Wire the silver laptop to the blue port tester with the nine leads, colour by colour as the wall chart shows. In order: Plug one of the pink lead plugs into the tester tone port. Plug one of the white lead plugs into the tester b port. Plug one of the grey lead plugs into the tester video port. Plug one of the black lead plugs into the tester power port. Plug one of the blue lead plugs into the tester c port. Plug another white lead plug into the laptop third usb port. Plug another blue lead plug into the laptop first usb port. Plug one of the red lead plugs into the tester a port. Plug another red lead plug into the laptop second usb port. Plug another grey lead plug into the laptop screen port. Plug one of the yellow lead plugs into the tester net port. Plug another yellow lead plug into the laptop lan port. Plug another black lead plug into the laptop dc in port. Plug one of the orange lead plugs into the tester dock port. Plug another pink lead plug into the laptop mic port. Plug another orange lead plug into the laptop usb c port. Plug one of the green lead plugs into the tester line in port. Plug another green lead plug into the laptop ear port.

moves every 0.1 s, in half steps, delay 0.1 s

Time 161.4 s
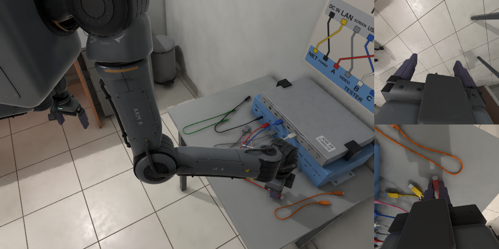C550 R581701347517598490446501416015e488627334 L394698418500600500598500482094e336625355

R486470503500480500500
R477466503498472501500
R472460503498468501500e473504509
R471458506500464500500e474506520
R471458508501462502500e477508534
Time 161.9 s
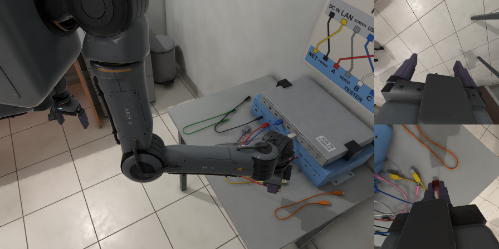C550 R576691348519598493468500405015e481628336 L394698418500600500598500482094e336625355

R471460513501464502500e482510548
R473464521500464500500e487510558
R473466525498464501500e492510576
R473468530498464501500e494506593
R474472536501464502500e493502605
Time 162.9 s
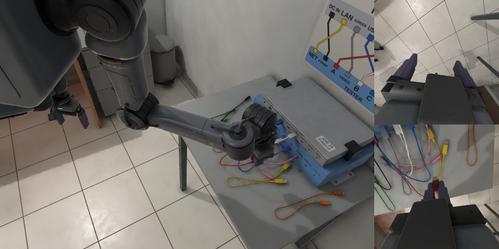C550 R562674363519598507537500407015e473629375 L394698418500600500598500482094e336625355

R502484544500488500500
R517486559
R536488574
R556490577
R567496569
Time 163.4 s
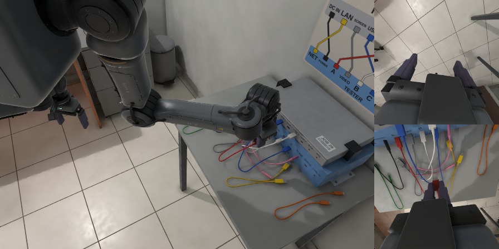C550 R567670380518598508544499410015e476628376 L394698418500600500598500482094e336625355

R574502556
R575506545
R568512535
R551524525
R531530513
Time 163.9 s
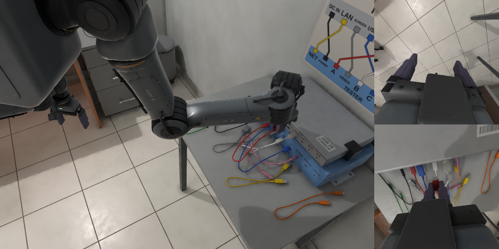C550 R586672393518598508544499410015e495628366 L394698418500600500598500482094e336625355

R513528504
R505518502
hold
R503500501
hold
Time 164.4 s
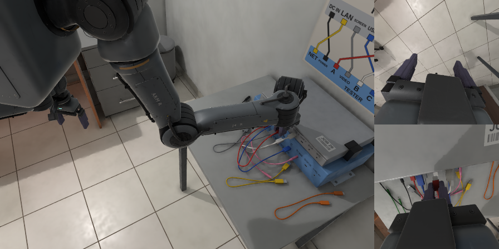C550 R589677394518598508544500410015e501627359 L394698418500600500598500482094e336625355

hold
hold
R505500504502500499500
R510500506501500497500
R509500504
R508500503502500499500
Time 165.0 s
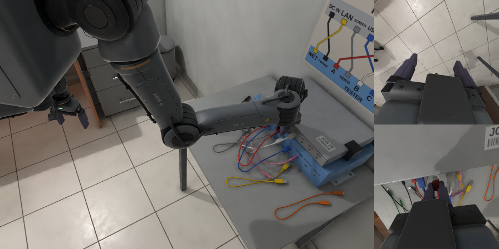C550 R590677395519598509544499410015e502627358 L394698418500600500598500482094e336625355

R512500505
R515496508501500497500
R518494509
R523492510503500496500e520492492
R526490511
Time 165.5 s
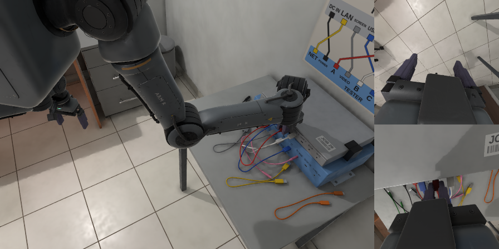C550 R592677396519598510544500410015e504626358 L393698417500600500598500482094e336625355

R526490511503500494500
hold
R520490508
R511494503501502497500
R502498499500502500500
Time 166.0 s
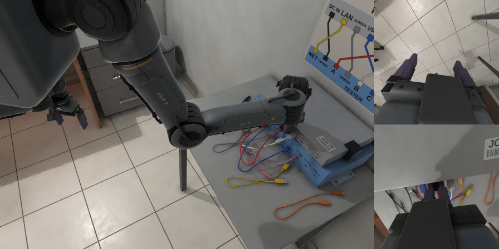C550 R593677397519598510544500410015e506625358 L393698417500600500598500482094e336625355

R499500498500500500500
R496502497
hold
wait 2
R496502497498500501510
R496502497498500501508
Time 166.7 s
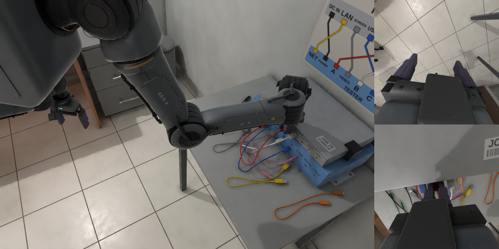C550 R593677397520598510544500410015e505625357 L394698418500600500598500482094e336625355

hold
hold
R497488499
R496472497
R490466498
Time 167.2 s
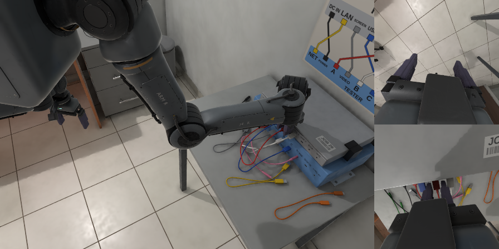C550 R592677396519598509544500410023e505625358 L394698418500600500598500482094e336625355

R485472501500498500500
R473484509498490501500
R456494516498480501500
R440502524499472503500
R430506530499468503500
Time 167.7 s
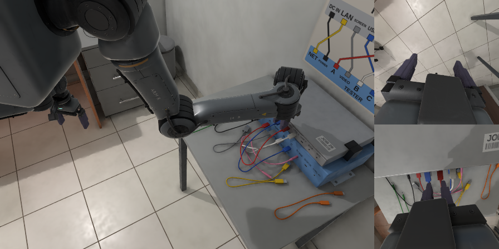C550 R586670398519598511551499414023e498627367 L394698418500600500598500482094e336625355

R424506532500466500500
R425506530500466500500
R433506528498470501500e439502522
R445504524499476503500e448502513
R459504517499482503500e465498511
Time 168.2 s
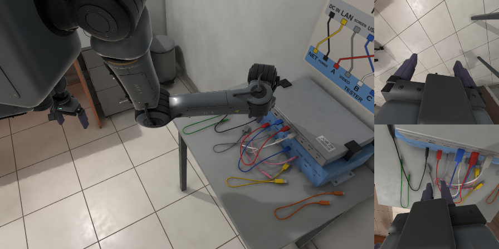C550 R566672406514598515575500434023e482628376 L394698418500600500598500482094e336625355

R476502510500490500500e482498509
R488500504500494500500e491500505
R495500503e497500504
Re501500502
hold
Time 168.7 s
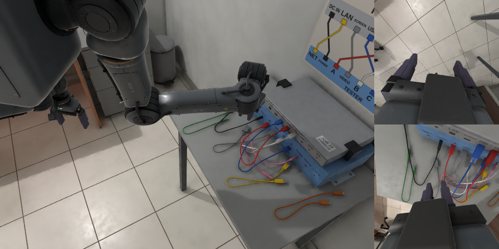C550 R559672409512598516581500442023e476628378 L394698418500600500598500482094e336625355

hold
hold
R505510502503506496477
R510522506504512495500
R515534508506516495500
R520544512511522490500
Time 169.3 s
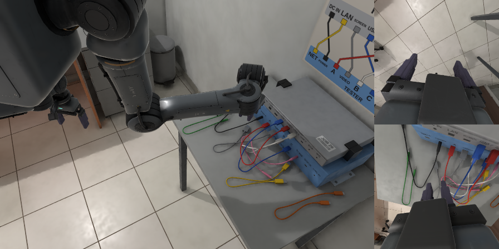C550 R560675409514598517579499438023e478629370 L394698418500600500598500482094e336625355

R518550513512524489500
R514550511512524492500
R515540512512520492500
R512534510509516491500
R511536508
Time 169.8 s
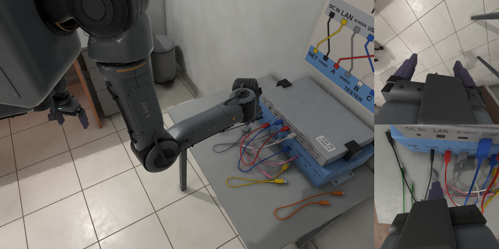C550 R565687413526594521564500423000e488628342 L394698418500600500598500482094e336625355

R511542508
R513544507
R510544506
R506532503
R504518503
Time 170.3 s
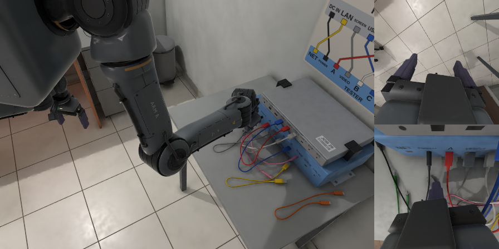C550 R568699415529593522561500421000e494627339 L394698418500600500598500482094e336625355

R502508504
hold
R500500500500502500500
hold
hold
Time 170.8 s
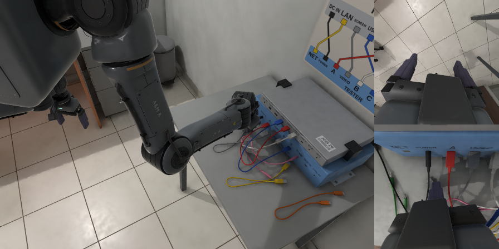C550 R569701415529593522561500420000e495627340 L394698418500600500598500482094e336625355

R500500500500500500527
hold
hold
hold
hold
hold
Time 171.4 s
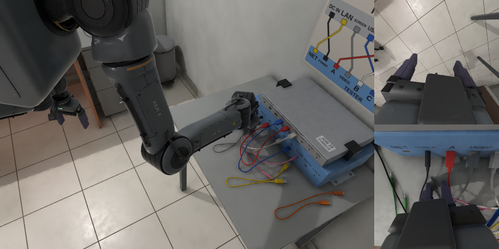C550 R569701415529593522560500420027e494627340 L394698418500600500598500482094e336625355

R498500501500496500500
R498500501500490500500
R497500504500484500500
R496500505500478500500
R494500505500474500500
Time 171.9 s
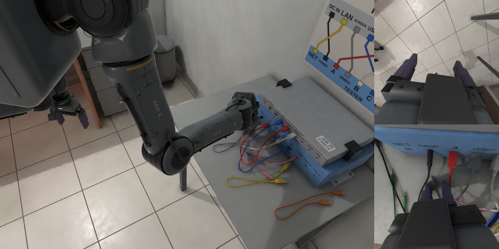C550 R568701416527593524566500425027e495626340 L394698418500600500598500482094e336625355

R491500505500472500500
R493500504501476502500
R495500503501480502500
R497500504500486500500
R496500502500490500500
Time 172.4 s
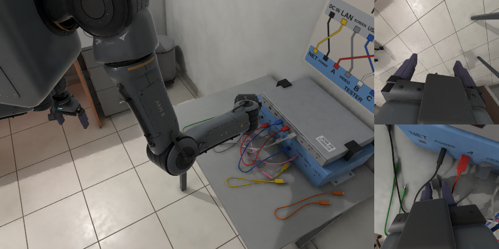C550 R567701417521593530582500442027e498625339 L394698418500600500598500482094e336625355

R498504501
R500512500500498500500
R500514500
R500510500
R500506500
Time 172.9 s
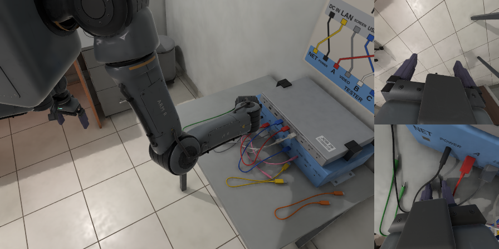C550 R566703417520593531584500446027e499625339 L394698418500600500598500482094e336625355

R499504503
hold
hold
hold
hold
R498502501500500500473
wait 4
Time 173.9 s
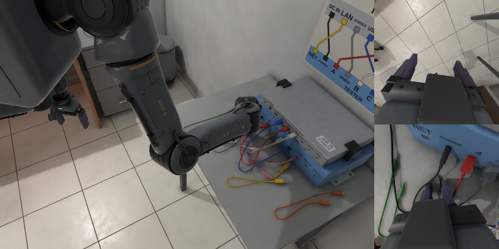C550 R566704417520593530584500446027e500625339 L394698418500600500598500482094e336625355

hold
hold
hold
R504500498500504500500
R504500498500510500500
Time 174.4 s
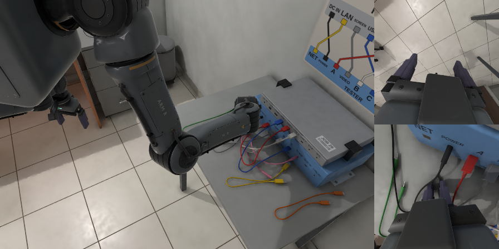C550 R566704417519593530584500446019e499625339 L394698418500600500598500482094e336625355

R503496496500520500500
R502494495500528500500
R502492495500532500500
R504492495499534498500
R503492496499532498500
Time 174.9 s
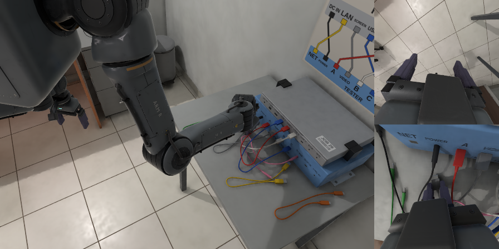C550 R567703416526593525569500428019e495626339 L394698418500600500598500482094e336625355

R503492496500528500500
R502490495500522500500
R501482497500514500500
R501462497500506500500
R502434499
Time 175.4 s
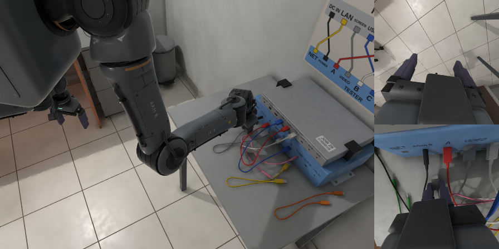C550 R567699415530593519553500415019e492627340 L394698418500600500598500482094e336625355

R502416499
R500410500
R503414501500502500500
R510428497
R528448488500506500500
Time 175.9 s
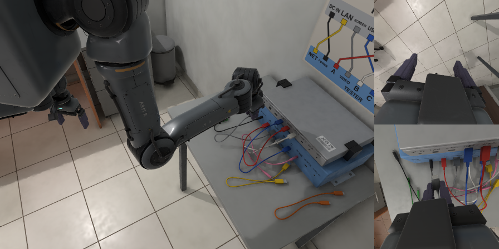C550 R568676414531593519552500415019e485629345 L394698418500600500598500482094e336625355

R549474477500512500500
R555500476497514499500
R545520483499510498500
R528528490
R511526499500502500500
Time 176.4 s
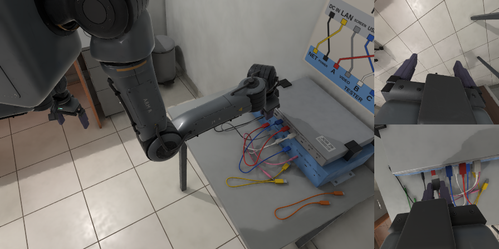C550 R580674410533593516544500410019e489629351 L394698418500600500598500482094e336625355

R504516503
hold
R500502500
hold
hold
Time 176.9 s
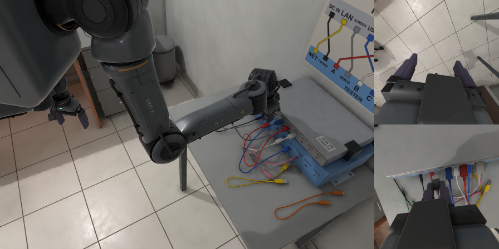C550 R580677410533593516543500410019e491629349 L394698418500600500598500482094e336625355

hold
R506500503
R510500506499500503500
R510500506
R509498504
R511498503
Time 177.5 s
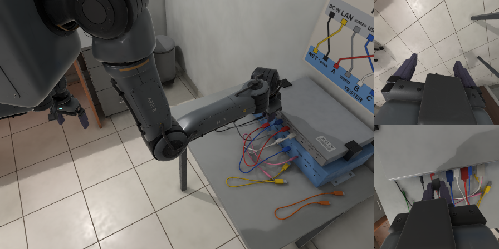C550 R582677411532594515543500410019e493628351 L394698418500600500598500482094e336625355

R515496508501500497500
R519494510503500496500
R522492511
R524490512504500495500
R527490513503500494500e520496490
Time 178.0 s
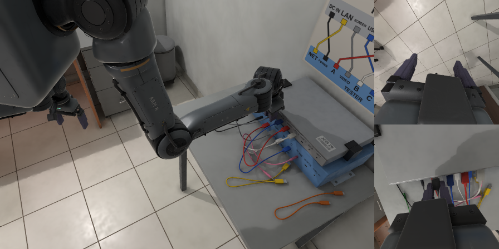C550 R584677412532594515544500410019e495628352 L393698417500600500598500482094e336625355

hold
R520490508
R509494504501500497500
R499500498500500500500
R496500497500500500500
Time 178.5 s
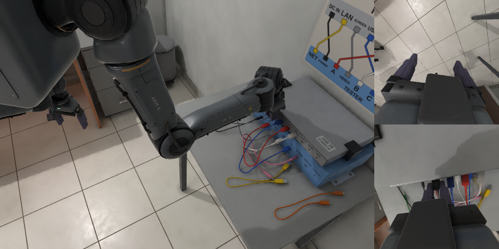C550 R585677412532594515544500410019e497628352 L393698417500600500598500482094e336625355

R495502496
hold
hold
hold
R494502497499500503510
R494502497499500503508
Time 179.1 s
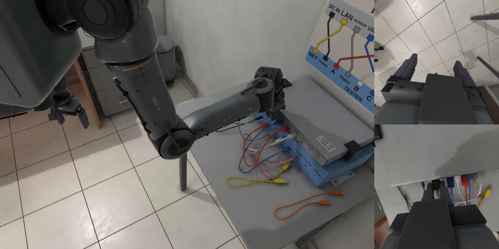C550 R585677412532593516544500410019e496628351 L394698418500600500598500482094e336625355

hold
hold
hold
hold
R500490500
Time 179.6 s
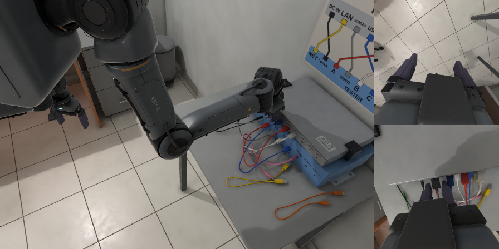C550 R584677412531594516544500410027e496628352 L394698418500600500598500482094e336625355

R496474497
R493466490500502500500
R488470477498506501500
R487480457498512501500
R484496434499518503500
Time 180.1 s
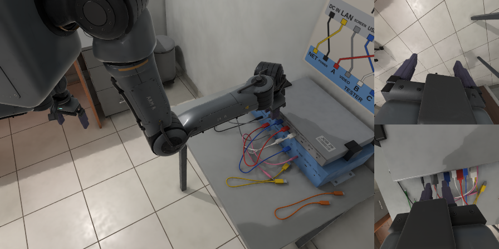C550 R583671409532594515542500409027e492629354 L394698418500600500598500482094e336625355

R479504416499522503500
R476506409499524503500
R476506406499524503500
R478506405498524501500
R479504407498524501500
